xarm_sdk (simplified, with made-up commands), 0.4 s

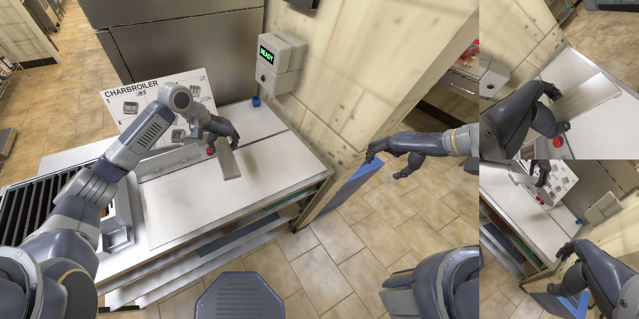R 403 -402 237, 0 0 -100, 76 65 0, 58, tips 15 11 125, 24 83 125, 6 84 125, -10 40 66, -21 39 59. L 528 56 175, 0 6 -100, -33 94 6, 49, tips 15 -15 124, 25 -78 125, 8 -79 125, -10 -42 56, -22 -42 51. Base. Head 0 52. Camera 110 -2 647, 61 0 -79, 0 -100 0
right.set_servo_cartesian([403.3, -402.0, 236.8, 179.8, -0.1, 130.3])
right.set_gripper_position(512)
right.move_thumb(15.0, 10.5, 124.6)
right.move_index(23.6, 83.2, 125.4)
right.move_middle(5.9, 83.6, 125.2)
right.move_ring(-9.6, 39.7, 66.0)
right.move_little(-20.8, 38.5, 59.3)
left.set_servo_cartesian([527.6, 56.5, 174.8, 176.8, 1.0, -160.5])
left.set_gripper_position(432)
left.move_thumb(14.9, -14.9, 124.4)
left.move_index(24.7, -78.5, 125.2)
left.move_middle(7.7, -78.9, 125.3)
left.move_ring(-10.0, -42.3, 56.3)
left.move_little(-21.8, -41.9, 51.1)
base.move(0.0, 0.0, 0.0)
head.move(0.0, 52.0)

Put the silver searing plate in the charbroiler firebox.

right.set_servo_cartesian([402.7, -401.3, 237.2, 179.8, 0.1, 130.3])
right.set_gripper_position(510)
right.move_thumb(15.3, 10.8, 124.4)
right.move_index(23.8, 83.2, 125.4)
right.move_middle(6.3, 82.9, 125.3)
right.move_ring(-9.7, 39.7, 65.6)
right.move_little(-20.5, 38.6, 59.3)
left.set_servo_cartesian([491.9, 173.1, 178.5, 174.4, 1.1, -158.6])
left.set_gripper_position(300)
left.move_thumb(23.9, -73.9, 94.4)
left.move_index(20.7, -44.9, 115.1)
left.move_middle(5.4, -47.0, 112.3)
left.move_ring(-10.0, -43.3, 55.3)
left.move_little(-21.2, -41.1, 51.8)
